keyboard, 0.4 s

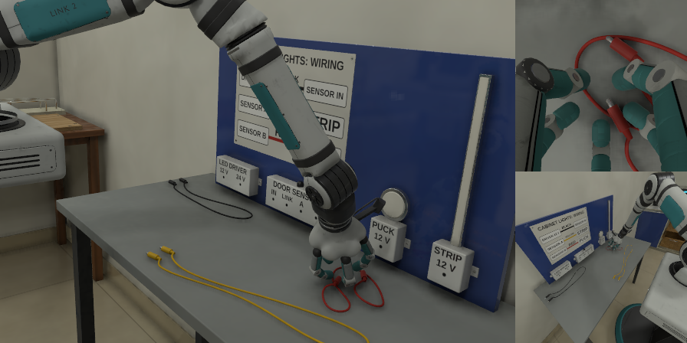R 193 465 929, 23 84 49, -37 54 -75, 42, tips 0 -29 147, 28 -9 147, 17 24 147, -17 23 147, -28 -9 147. Base. Camera 1301, 2 29 96, 100 -5 0

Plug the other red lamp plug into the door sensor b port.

> f8
